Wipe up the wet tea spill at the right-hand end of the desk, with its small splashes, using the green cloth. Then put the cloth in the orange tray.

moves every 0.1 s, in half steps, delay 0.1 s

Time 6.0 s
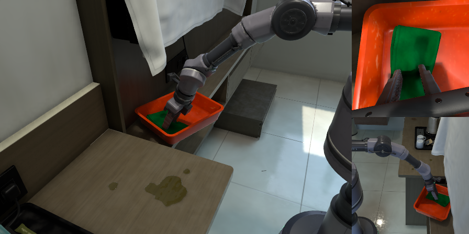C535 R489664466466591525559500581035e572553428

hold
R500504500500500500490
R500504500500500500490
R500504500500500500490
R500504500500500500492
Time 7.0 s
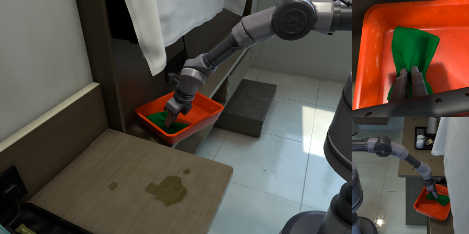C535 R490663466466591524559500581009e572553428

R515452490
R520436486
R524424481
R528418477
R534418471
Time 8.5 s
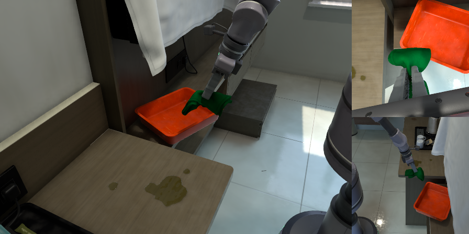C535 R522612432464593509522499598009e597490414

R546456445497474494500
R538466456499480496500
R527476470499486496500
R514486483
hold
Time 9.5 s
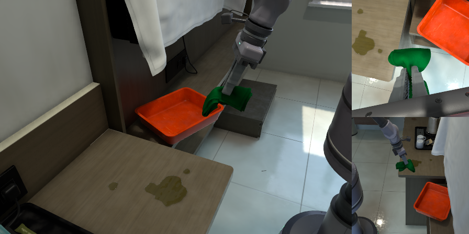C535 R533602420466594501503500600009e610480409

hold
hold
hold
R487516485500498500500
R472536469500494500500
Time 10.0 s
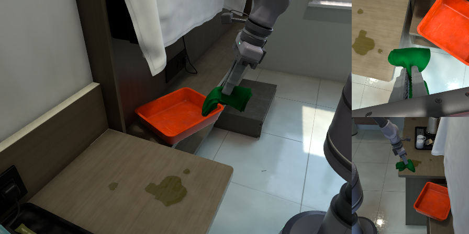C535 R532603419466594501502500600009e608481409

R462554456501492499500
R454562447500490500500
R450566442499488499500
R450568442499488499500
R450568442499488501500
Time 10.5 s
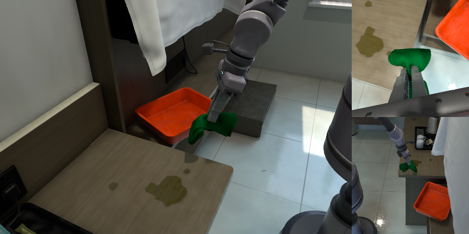C535 R519621405469595498493500600009e592494404

R450568442499490501500
R456568448500492500500
R463568455499494501500
R471562466
R477554475500498503500
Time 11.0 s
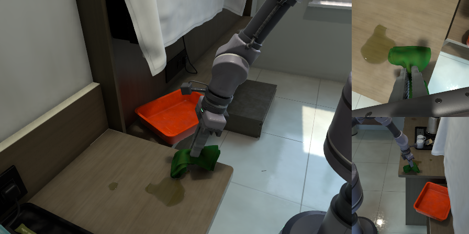C535 R509638393470595496487500599009e580508398

R484540482
R491526489
R497512494
hold
hold
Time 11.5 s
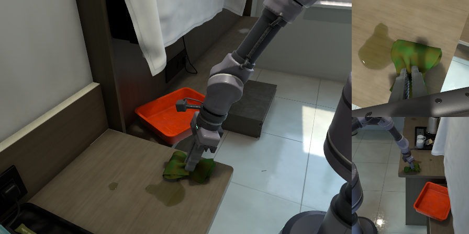C535 R506645390469595496487500599009e576517395

hold
R494502500
R486502500
R477502500
R466502500
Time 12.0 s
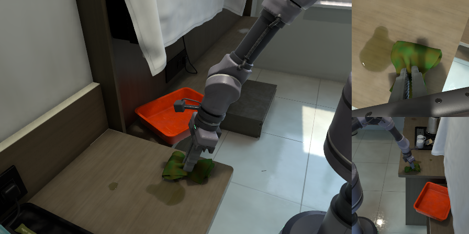C535 R504646390469595496487500599009e575519395

R458502500
R451502502
R458504492
R474502475499500501500
R497502460
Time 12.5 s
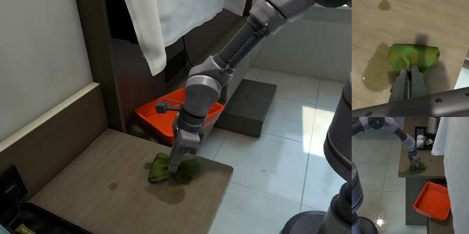C535 R493646387469595496487500599009e572526394

R515504456
R525504455
R529504453
R528502452
R529504453
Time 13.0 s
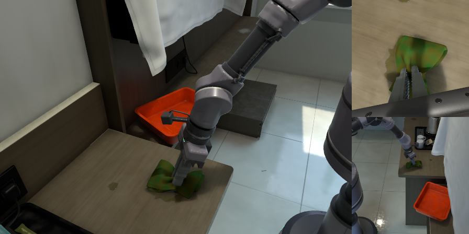C535 R499646375468595496487500599009e574523387

R529504453
R531504452
R519504452
R500504452
R477504466
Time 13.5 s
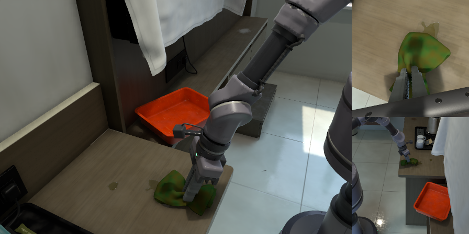C535 R504646362468595496487500599009e576522379

R456504493
R446504520
R448504539
R451504547
R451504550
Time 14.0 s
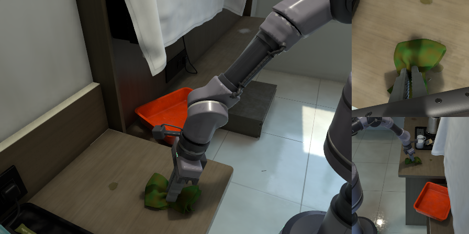C535 R491647368469595496487500599009e572531383

R449504548
R447504546
R442504533499500507500
R434504510499500518500
R428504493499500524500
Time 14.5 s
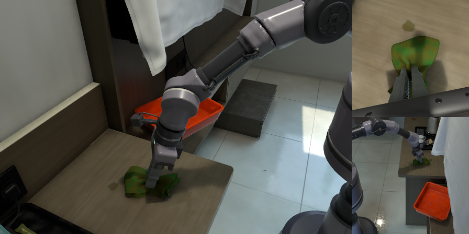C535 R478647377466594495487501599009e569541389

R426502486497500525500
R426502484496500527500
R428502482496498530500
R432502489496498533500
R436500502496500535500
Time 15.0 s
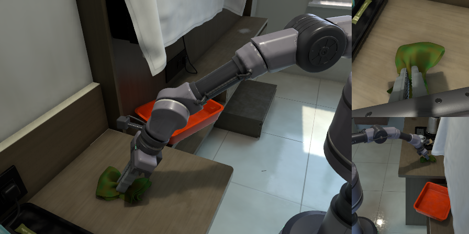C535 R459646373445583492486500599009e568555388

R449500520496500530500
R471502538
R492504542499500501500
R510506530501500490500
R520506514503500486500
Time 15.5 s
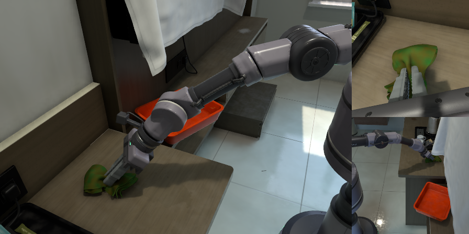C535 R452646380436576490486501599009e568562393

R524506501503500486500
R520506497501500487500
hold
hold
R503504500
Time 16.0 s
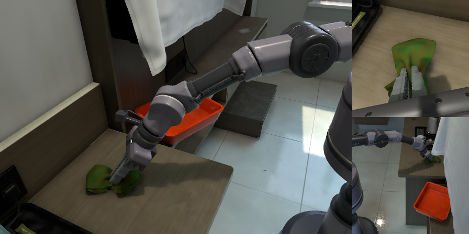C535 R455646380442581491486501599009e568561392

hold
hold
hold
hold
hold
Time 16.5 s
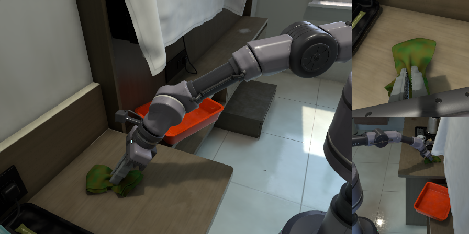C535 R455646380442581491486500599009e568561392

hold
R509484506500502497500
R520466511501504496500
R536444521500504494500
R550432529500506492500
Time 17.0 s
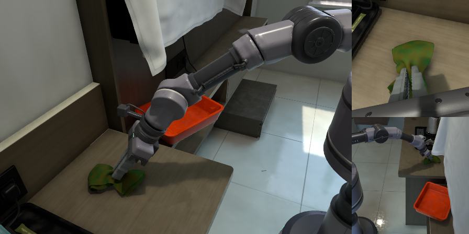C535 R459639382443582493488501599009e568546393

R564436538501508490500
R575446543501510487500
R584456549500512486500
R588464553500512486500
R588468553501510487500
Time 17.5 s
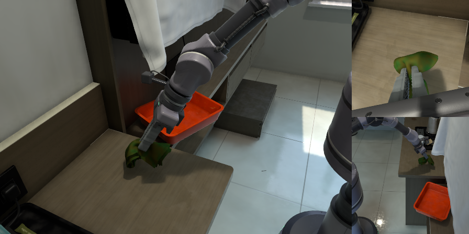C535 R480625394450587498498501600009e576516398

R588468553501510487500
R591468553500510486500
R589468555500510486500
R589468555501512487500
R588468553501512487500
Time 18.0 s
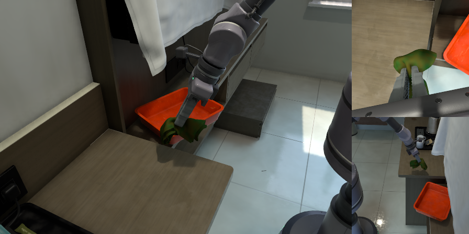C535 R502617407458591502506501600009e586500403

R582470548501510487500
R572474543501508487500
R558480535501506490500
R541486524501506493500
R521492513500504494500
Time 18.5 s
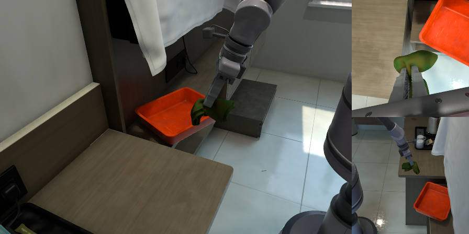C535 R522610419465594505514500599009e598488408

R506498506
hold
hold
hold
hold
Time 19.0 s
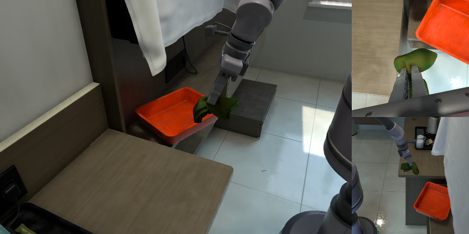C535 R523609420467594505515500599009e600487408

hold
hold
hold
R493512524501506501500
R483526551500514503500
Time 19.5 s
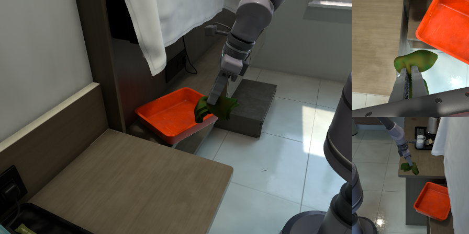C535 R523610420467594506515499599009e600487408

R475536571500520503500
R472542585501522504500
R470546591503524506500
R470546594503526506500
R468546595503526506500
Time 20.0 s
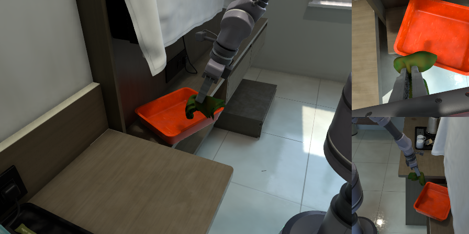C535 R516621442466593512535500594008e591497417

R470546596504524504500
R471546595506526506500
R470550591504526507500
R471556578503520506500
R475564562503516506500
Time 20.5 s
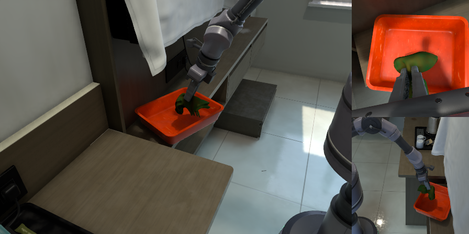C535 R507637468467592522556500583008e581518431

R479572541
R482576527
R485572518
R486564511
R490548507
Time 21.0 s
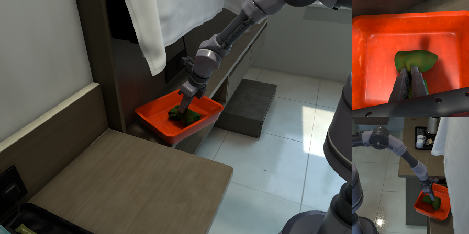C535 R502655475467591524559500581008e577535435

R494530503
R497514503
hold
hold
hold
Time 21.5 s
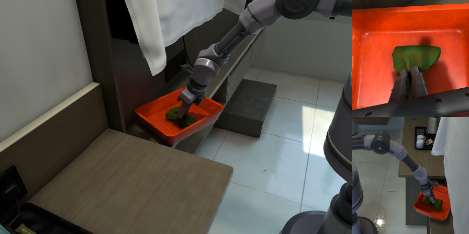C535 R501661476466591524559500581008e576542436

R500502500500500500540
R500502500500500500540
R500500500500500500540
R500500500500500500531
hold
